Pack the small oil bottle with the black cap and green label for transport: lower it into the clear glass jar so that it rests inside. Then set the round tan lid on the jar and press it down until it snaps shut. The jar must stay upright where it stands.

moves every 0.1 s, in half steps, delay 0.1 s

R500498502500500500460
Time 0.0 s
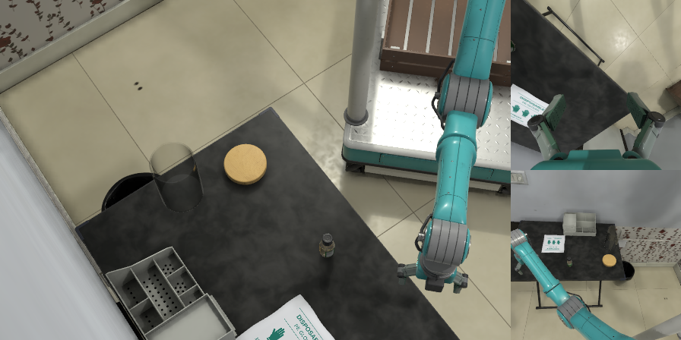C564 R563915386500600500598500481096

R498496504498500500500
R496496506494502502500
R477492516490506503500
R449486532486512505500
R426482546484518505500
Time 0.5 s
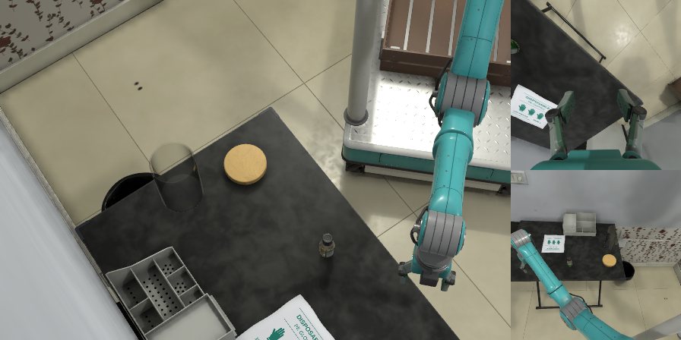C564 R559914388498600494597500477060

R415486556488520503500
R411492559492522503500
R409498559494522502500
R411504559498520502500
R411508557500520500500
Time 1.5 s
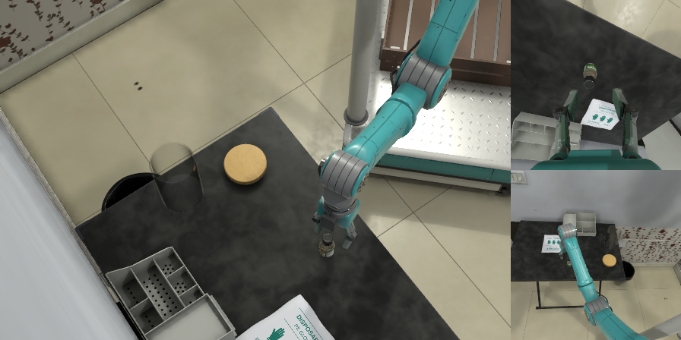C564 R516917416493599488584500446056

hold
hold
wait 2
R502496502
R504494502
hold
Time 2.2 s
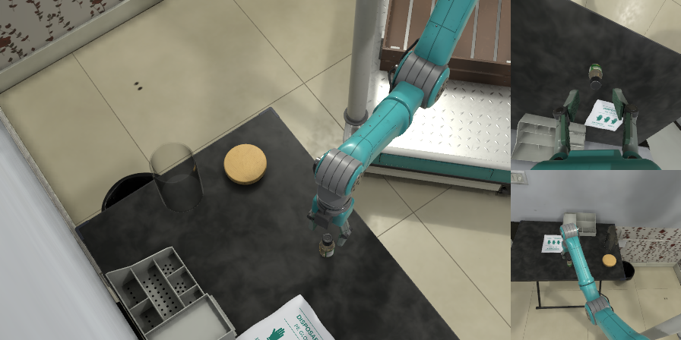C564 R514917417493599489583500445056

hold
hold
R502506502
R502518502502500498500
R502530502
R500538502504500498500
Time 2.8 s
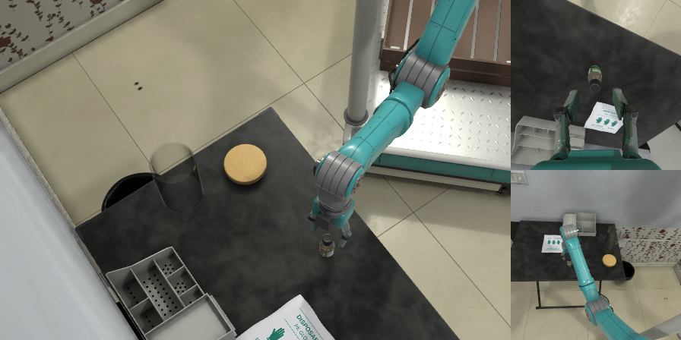C564 R514920417494599490584500445056

R500532502504500498500
R502522502502500498500
hold
hold
R500498502500500500460
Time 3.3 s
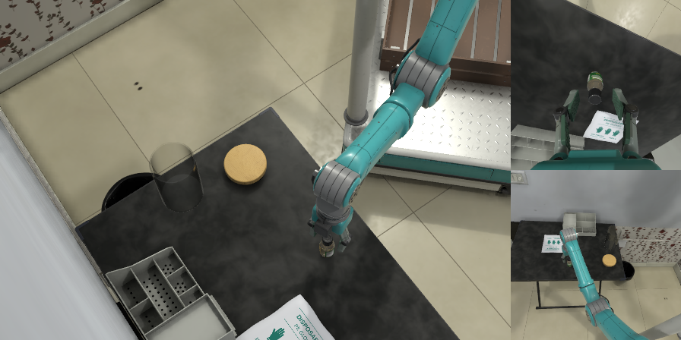C564 R514927417495600493583500445056

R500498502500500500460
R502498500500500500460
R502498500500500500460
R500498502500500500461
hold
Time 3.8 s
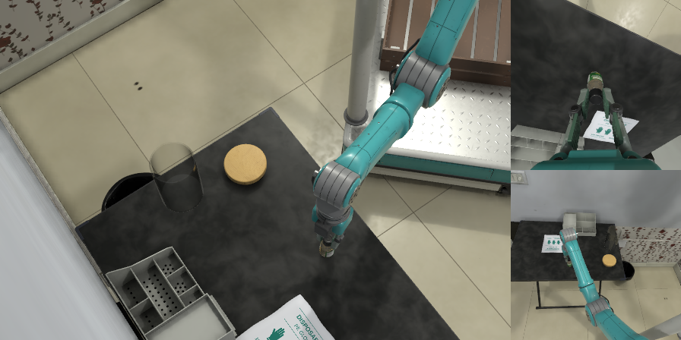C564 R514927417495600493583500445023

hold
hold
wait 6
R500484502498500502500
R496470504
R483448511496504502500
